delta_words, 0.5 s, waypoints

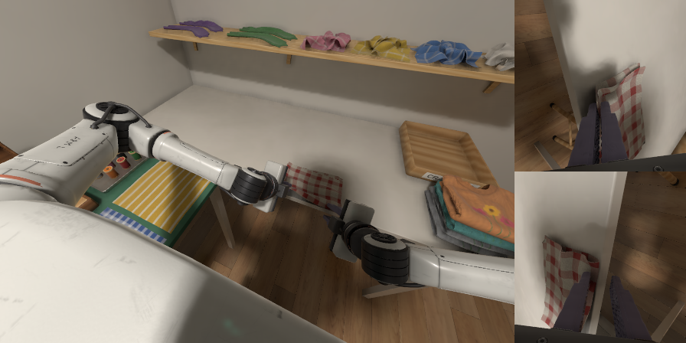R 229 494 255, 8 72 69, -29 68 -68, 29. L 100 476 341, 46 73 51, 30 -67 68, 4. Base. Head 24 49. Camera 1279, 0 76 65, 100 0 0

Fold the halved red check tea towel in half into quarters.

R up 1 near 1 tipaway 0 close 10 L left 2 near 6 close 4
